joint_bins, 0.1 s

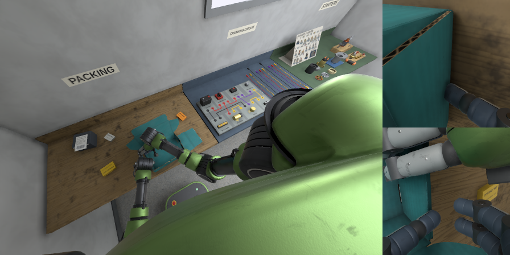R joints -33 9 88 -3 -90 -62, 472 117 104, 4 66 -75, -16 74 65, 13, tips 0 -15 144, 12 16 146, -12 16 147. L joints -23 -13 100 -30 -83 -55, 427 117 20, 34 -26 -91, 0 96 -27, 2, tips 0 5 141, 12 -14 146, -12 -14 147. Torso joints 781. Base. Camera 91 -31 920, 44 -24 -87, -48 -88 0

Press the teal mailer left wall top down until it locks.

128 128 126 128 130 128 32 128 128 128 128 128 128 128 128 128 128 128 128 128 128 128 0 128 128 128 128 128 128 128 128 128 128 128 128 128
